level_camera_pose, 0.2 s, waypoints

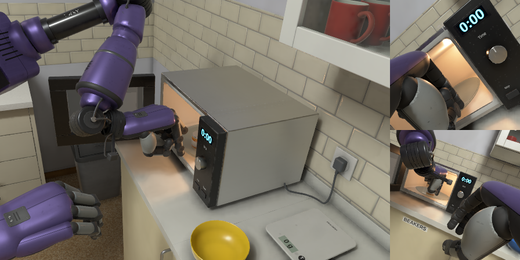R -254 637 626, 25 80 55, 72 -53 44, 29, tips 26 54 217, 36 109 219, 7 110 219, -21 110 213, -48 114 191. L -3 637 983, 50 82 28, -71 58 -40, 0, tips 37 -76 141, 31 -81 217, 10 -76 130, -17 -70 116, -39 -68 105. Camera 693, 4 49 87, 100 -8 0
R437659406525580555572447544029t500500500i500500500m500500500r500500500l500500500 L499659496550582528429558460000t500500500i500500500m500500500r500500500l500500500

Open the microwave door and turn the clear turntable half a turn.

Rt501499500r500499500 L491651493540589523423546455000t500499499i499497501
